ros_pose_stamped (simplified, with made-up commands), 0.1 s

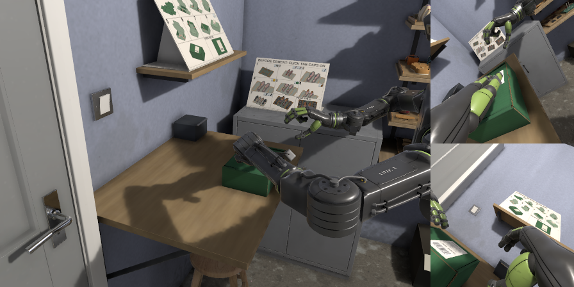R 491 -111 1061, 72 39 -58, 52 26 81, 60, tips 15 9 125, 24 84 126, 7 84 125, -10 40 66, -21 39 59. L 497 177 992, 6 -22 -97, -24 94 -23, 30, tips 55 -104 74, 26 -144 97, 4 -153 101, -18 -145 97, -40 -122 85. Base. Camera 164 1045 1515, 45 -79 -41, -87 -50 1
right_pose: {position: {x: 0.4905, y: -0.1111, z: 1.0606}, orientation: {x: 0.462, y: 0.759, z: 0.396, w: 0.231}}
right_gripper: {position: 0.0600}
right_thumb: {thumb_x: 0.0151, thumb_y: 0.0090, thumb_z: 0.1245}
right_index: {index_x: 0.0235, index_y: 0.0841, index_z: 0.1256}
right_middle: {middle_x: 0.0068, middle_y: 0.0839, middle_z: 0.1251}
right_ring: {ring_x: -0.0097, ring_y: 0.0404, ring_z: 0.0661}
right_little: {little_x: -0.0213, little_y: 0.0386, little_z: 0.0593}
left_pose: {position: {x: 0.4968, y: 0.1773, z: 0.9921}, orientation: {x: -0.123, y: 0.986, z: -0.115, w: 0.016}}
left_gripper: {position: 0.0298}
left_thumb: {thumb_x: 0.0550, thumb_y: -0.1039, thumb_z: 0.0743}
left_index: {index_x: 0.0265, index_y: -0.1439, index_z: 0.0966}
left_middle: {middle_x: 0.0045, middle_y: -0.1534, middle_z: 0.1014}
left_ring: {ring_x: -0.0178, ring_y: -0.1452, ring_z: 0.0972}
left_little: {little_x: -0.0399, little_y: -0.1223, little_z: 0.0853}
base: {forward: 0.0000, left: 0.0000, turn_left: 0.000}

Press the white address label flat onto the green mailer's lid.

right_pose: {position: {x: 0.4910, y: -0.1114, z: 1.0600}, orientation: {x: 0.462, y: 0.759, z: 0.396, w: 0.231}}
right_gripper: {position: 0.0599}
right_index: {index_x: 0.0235, index_y: 0.0838, index_z: 0.1254}
right_middle: {middle_x: 0.0067, middle_y: 0.0841, middle_z: 0.1259}
right_ring: {ring_x: -0.0097, ring_y: 0.0405, ring_z: 0.0662}
right_little: {little_x: -0.0207, little_y: 0.0388, little_z: 0.0589}
left_pose: {position: {x: 0.4818, y: 0.2246, z: 1.0066}, orientation: {x: -0.158, y: 0.981, z: -0.113, w: 0.016}}
left_gripper: {position: 0.0295}
left_thumb: {thumb_x: 0.0551, thumb_y: -0.1038, thumb_z: 0.0743}
left_index: {index_x: 0.0265, index_y: -0.1444, index_z: 0.0962}
left_middle: {middle_x: 0.0044, middle_y: -0.1534, middle_z: 0.1017}
left_ring: {ring_x: -0.0178, ring_y: -0.1451, ring_z: 0.0966}
base: {forward: -0.0001, left: -0.0001, turn_left: 0.000}
